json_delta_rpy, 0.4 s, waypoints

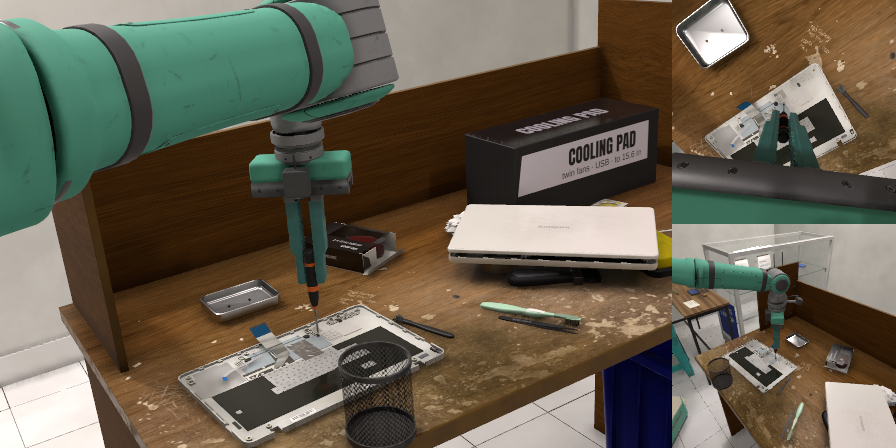R 810 9 853, -3 0 -100, 13 -99 0, 14. Camera -182 -339 1323, 89 28 -36, 26 -96 -9

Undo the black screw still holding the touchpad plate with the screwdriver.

{"arm": {"position": {"x": -1.9, "y": -3.5, "z": 0.7}, "rotation": {"roll": 0.0, "pitch": -0.1, "yaw": -53.3}, "grip": 0.04}}
